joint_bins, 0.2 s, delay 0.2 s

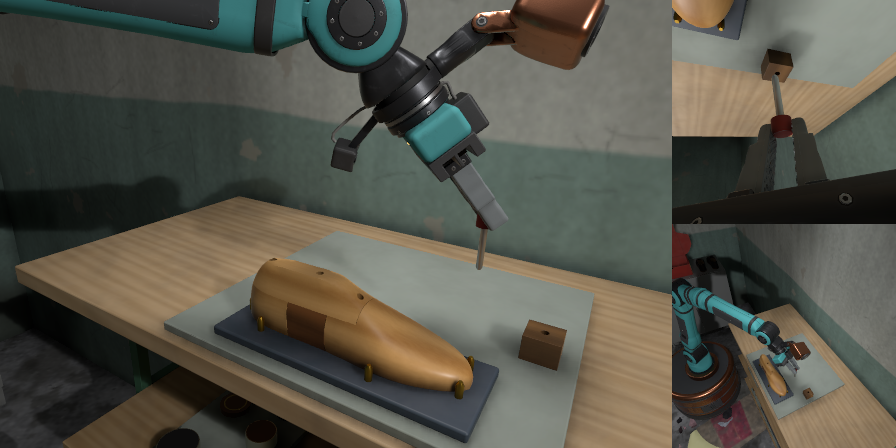R joints 14 10 88 1 43 -1, 873 -192 1018, 62 -15 -77, 23 97 0, 16. Base. Camera 616 -585 1156, 23 92 -33, 97 -23 3

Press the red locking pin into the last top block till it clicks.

127 112 144 127 128 129 0 128 128 128
